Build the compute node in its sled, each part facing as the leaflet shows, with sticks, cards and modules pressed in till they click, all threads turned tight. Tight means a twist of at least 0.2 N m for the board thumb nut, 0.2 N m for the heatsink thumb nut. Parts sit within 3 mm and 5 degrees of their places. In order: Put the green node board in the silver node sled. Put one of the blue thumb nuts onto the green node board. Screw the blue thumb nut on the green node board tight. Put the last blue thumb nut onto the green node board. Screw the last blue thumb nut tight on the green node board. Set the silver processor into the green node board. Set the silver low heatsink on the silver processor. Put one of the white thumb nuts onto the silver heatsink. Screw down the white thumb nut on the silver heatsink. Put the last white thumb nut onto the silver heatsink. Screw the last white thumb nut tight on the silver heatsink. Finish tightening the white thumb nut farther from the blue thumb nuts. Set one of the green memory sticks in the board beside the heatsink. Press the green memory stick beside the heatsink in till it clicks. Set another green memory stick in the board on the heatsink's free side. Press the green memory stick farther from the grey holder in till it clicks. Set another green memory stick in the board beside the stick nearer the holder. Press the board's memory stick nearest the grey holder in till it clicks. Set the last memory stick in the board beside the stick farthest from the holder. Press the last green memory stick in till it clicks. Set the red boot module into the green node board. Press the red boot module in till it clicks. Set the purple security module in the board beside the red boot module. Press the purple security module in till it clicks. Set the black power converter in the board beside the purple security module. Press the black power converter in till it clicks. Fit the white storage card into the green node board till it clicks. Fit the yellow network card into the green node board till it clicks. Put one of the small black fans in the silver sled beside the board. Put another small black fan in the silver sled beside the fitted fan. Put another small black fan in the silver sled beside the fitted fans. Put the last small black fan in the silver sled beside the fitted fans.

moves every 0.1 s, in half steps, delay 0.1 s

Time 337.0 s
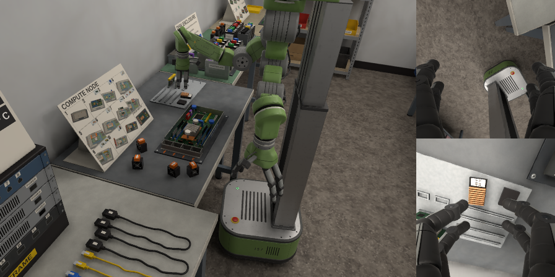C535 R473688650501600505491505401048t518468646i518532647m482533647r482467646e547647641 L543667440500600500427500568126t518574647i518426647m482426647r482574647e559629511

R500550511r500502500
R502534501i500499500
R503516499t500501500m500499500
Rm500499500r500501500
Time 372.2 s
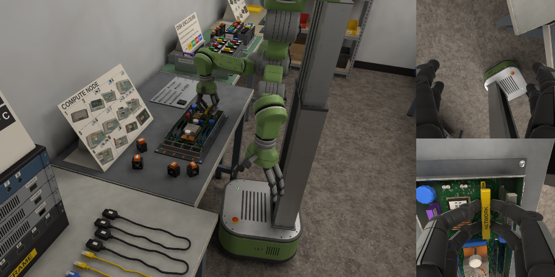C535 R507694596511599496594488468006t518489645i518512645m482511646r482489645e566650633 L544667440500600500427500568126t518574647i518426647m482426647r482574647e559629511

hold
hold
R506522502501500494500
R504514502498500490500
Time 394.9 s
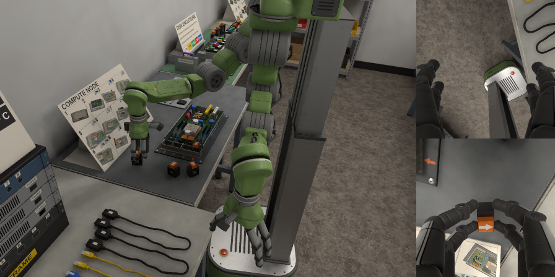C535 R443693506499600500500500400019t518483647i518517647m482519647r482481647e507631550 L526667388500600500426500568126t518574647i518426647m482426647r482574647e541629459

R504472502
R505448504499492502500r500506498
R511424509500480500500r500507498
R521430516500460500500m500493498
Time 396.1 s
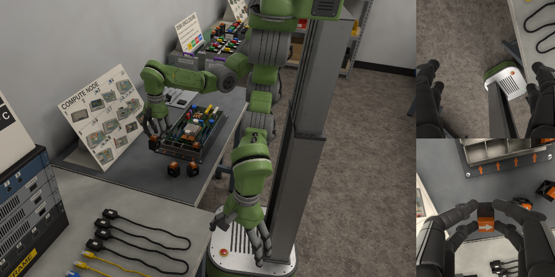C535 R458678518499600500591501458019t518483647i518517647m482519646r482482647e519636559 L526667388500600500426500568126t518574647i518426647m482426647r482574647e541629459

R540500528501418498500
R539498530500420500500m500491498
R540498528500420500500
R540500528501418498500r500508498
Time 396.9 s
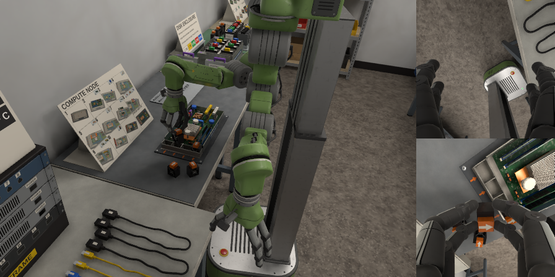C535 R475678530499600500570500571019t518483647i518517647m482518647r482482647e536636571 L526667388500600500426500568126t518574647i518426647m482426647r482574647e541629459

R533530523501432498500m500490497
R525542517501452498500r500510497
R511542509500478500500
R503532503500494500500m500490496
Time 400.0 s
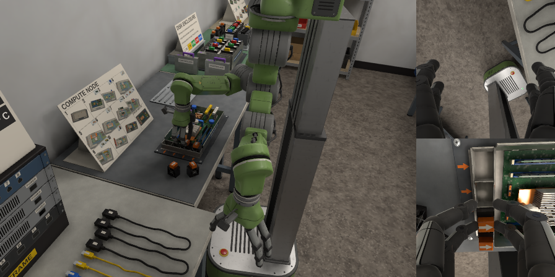C535 R481696534500600500533500595027t518478647i518521647m482518646r482481646e545643577 L526667388500600500426500568126t518574647i518426647m482426647r482574647e541629459

Rm500499498r500502498
Rm500500499r500501499
R504496502r500499500
R504484502m500501500
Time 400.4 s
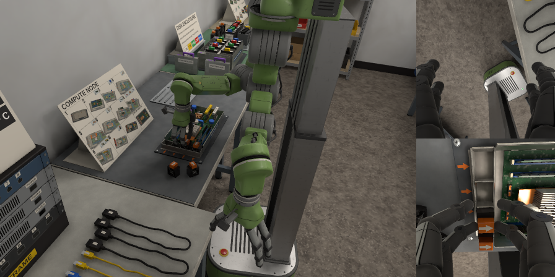C535 R481696534500600500533500595033t518476647i518524647m482520645r482481644e545643577 L526667388500600500426500568126t518574647i518426647m482426647r482574647e541629459

R502472501m500502501r500498501
R500466500m500503501r500498501
R502468501m500504502r500496502
R501480503
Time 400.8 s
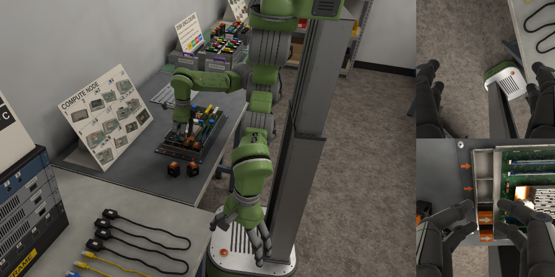C535 R481690534500600500533501595033t518476647i518524647m482522645r482479645e544641577 L526667388500600500426500568126t518574647i518426647m482426647r482574647e541629459

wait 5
R502500501
hold
hold
R504500495500512500500t500499500m500501500r500499500
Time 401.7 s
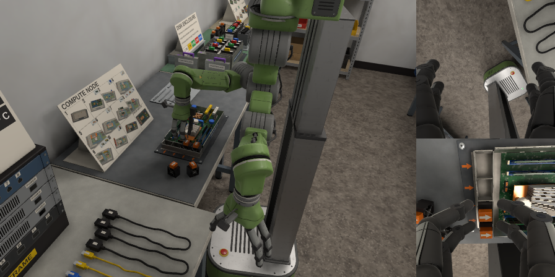C535 R481689534500600500533500595033t518476647i518524647m482524647r482476647e544640576 L526667388500600500426500568126t518574647i518426647m482426647r482574647e541629459

R506500487500528500500
R508500473500548500500
R508498462500566500500
R510498456500576500500
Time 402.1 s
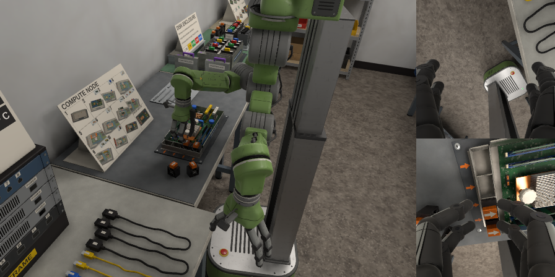C535 R482689530500600500551500586034t518475647i518524647m482525647r482475647e543641575 L526667388500600500426500568126t518574647i518426647m482426647r482574647e541629459

R510498456500580500500
R510498456498580499500
R510498456498580499500
R510498456500580500500
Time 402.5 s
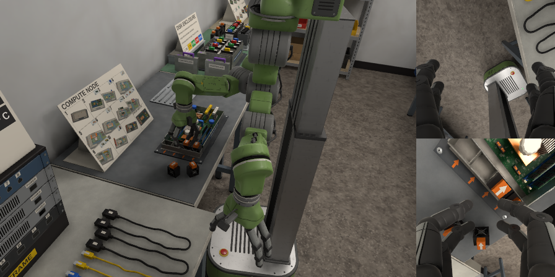C535 R484689521500600500590500543034t518475647i518524647m482525647r482475647e540643570 L526667388500600500426500568126t518574647i518426647m482426647r482574647e541629459

R513498455500582500500
R513498455498580499500
R510498456498580499500
R510498456500580500500
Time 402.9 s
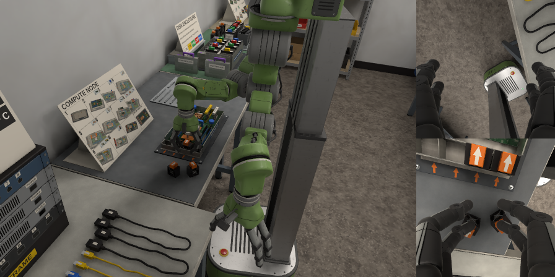C535 R486689511500600500599500484034t518475647i518524647m482525647r482475647e538644565 L526667388500600500426500568126t518574647i518426647m482426647r482574647e541629459

R510498456500580500500
R509500458498580499500
R510504461498574499500
R508514473500552500500
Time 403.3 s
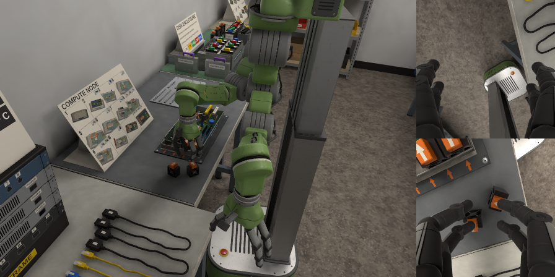C535 R488689501501600500572499431034t518475647i518524647m482525647r482475647e535645558 L526667388500600500426500568126t518574647i518426647m482426647r482574647e541629459

R505522485500530500500
R504516495
R504506502497504501500
hold
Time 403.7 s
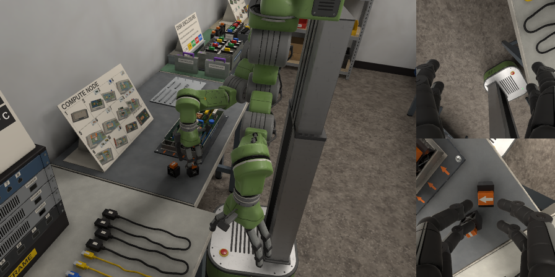C535 R489692496501600500551500414034t518475647i518524647m482525647r482475647e535646556 L526667388500600500426500568126t518574647i518426647m482426647r482574647e541629459

R501498503500500500500
hold
hold
R504512502
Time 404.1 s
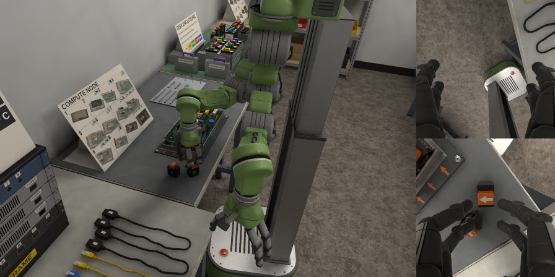C535 R489692496501600499550499414034t518475647i518524647m482525647r482475647e535646556 L526667388500600500426500568126t518574647i518426647m482426647r482574647e541629459

R506522501
R506526501499498502500
R504522502
R502512501500500500500
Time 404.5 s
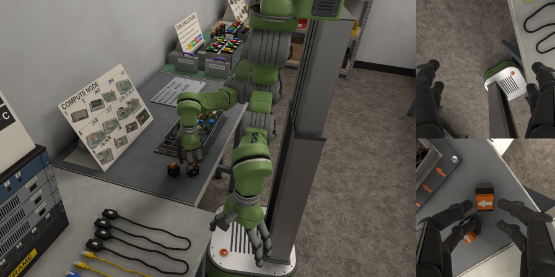C535 R489696496500600500551499414034t518475647i518524647m482525647r482475647e536647557 L526667388500600500426500568126t518574647i518426647m482426647r482574647e541629459

hold
R501500503
Rt500503500i500497500m500497500r500503500
Rt500505500i500495500m500495500r500505500
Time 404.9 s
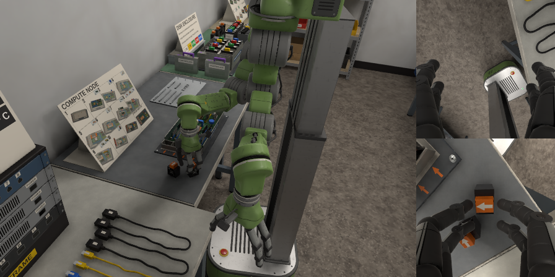C535 R489698496501600500551499414034t518475647i518524647m482525647r482475647e536648557 L526667388500600500426500568126t518574647i518426647m482426647r482574647e541629459

R502498501t500505500i500495500m500495500
Rt500505500i500495500m500495500r500505500
Rt500505499i500493498m500493498r500507498
Rt500516493i500477490m500477490r500523490
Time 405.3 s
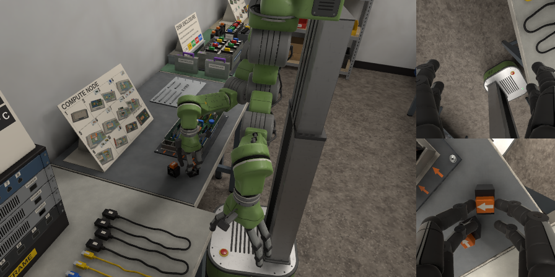C535 R489698496500600500551499414024t518480647i518520647m482520647r482480647e536648557 L526667388500600500426500568126t518574647i518426647m482426647r482574647e541629459

Rt500526487i500463479m500464480r500535480
R501488503i500465480m500471483r500529483
R501478503t500522490i500468484m500483491r500517491
R502476501t500519492i500473488m500487494r500513495
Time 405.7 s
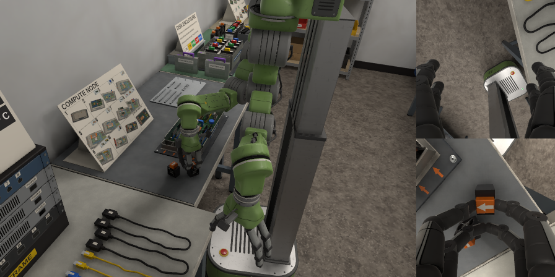C535 R489697496500600500551499414019t518483646i518517646m482505641r482495640e536647557 L526667388500600500426500568126t518574647i518426647m482426647r482574647e541629459

R502478501t500517493i500476490m500490496r500510496
R502486501t500515494i500478491m500492497r500508497
Rt500513496i500481493m500494498r500506498
Rt500511496i500483494m500497498r500503499
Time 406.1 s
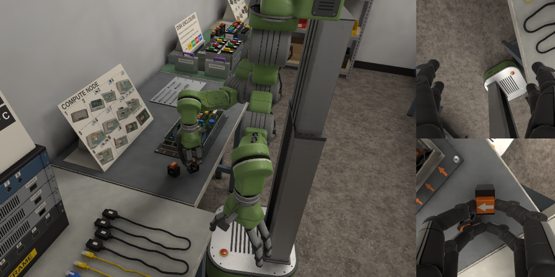C535 R489693496500600500551499414019t518482646i518518646m482506642r482494642e535646556 L526667388500600500426500568126t518574647i518426647m482426647r482574647e541629459

R501498503t500510497i500486496m500499500r500501500
R501496503t500506498i500491497m500503501r500496501
R502482501t500505499i500493498m500505502r500494502
R503464503t500504499i500494498m500506502r500494502
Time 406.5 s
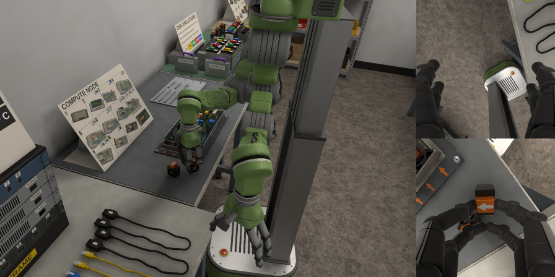C535 R489693496500600500551499414020t518482646i518518646m482507643r482493643e535646556 L526667388500600500426500568126t518574647i518426647m482426647r482574647e541629459

R498440514500506500500t500503499i500495499m500506502r500494502
R490424528500516500500i500496499
R477444558500534500500t500503499i500497499m500503501r500497501
R465476585503550499500t500504498i500494498m500499500r500500501
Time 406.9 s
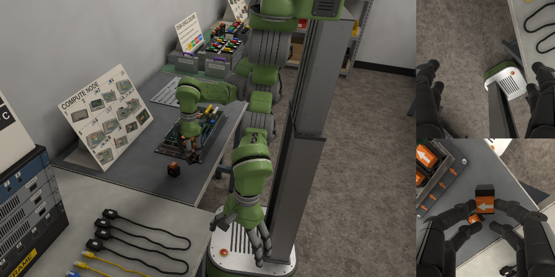C535 R488681499500600499546499411022t518481647i518519647m482513645r482486645e534643556 L526667388500600500426500568126t518574647i518426647m482426647r482574647e541629459

R459494600503558499500t500506498i500491497m500496499r500504499
R456498601503560499500t500507497i500489496m500494498r500506498
R456500601503560499500t500508497i500488496m500494498r500507497
R460504596502558501500i500489497m500497499r500503499
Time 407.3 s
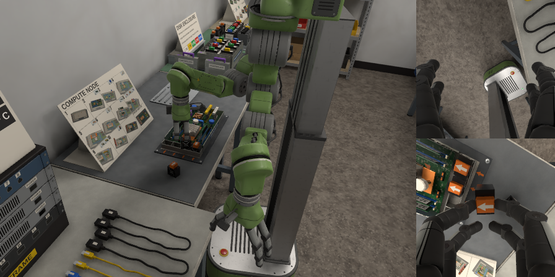C535 R479678518501600500507500400021t518481646i518518647m482511644r482488645e534643565 L526667388500600500426500568126t518574647i518426647m482426647r482574647e541629459

R467522581502550501500t500507498i500490497m500499500
R475538563502538501500t500506499i500491498m500502501r500498501
R487542536502520501500t500504499i500493498m500504501r500496501
R496536514i500495499m500505502r500495502
